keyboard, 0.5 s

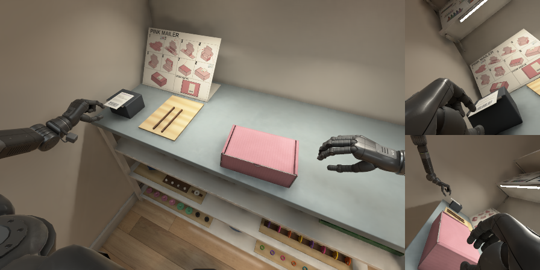R 352 424 309, -52 79 32, -67 -62 41, 30, tips 15 24 124, 21 69 126, 4 69 125, -12 70 122, -27 72 109. L -429 470 605, 34 64 69, -18 76 -62, 14, tips 15 -26 124, 15 -67 125, 7 -44 74, -10 -40 66, -21 -39 59. Base. Head 23 44. Camera 1412, -1 71 70, 100 1 0

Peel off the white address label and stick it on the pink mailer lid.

L> d18 f4 w40
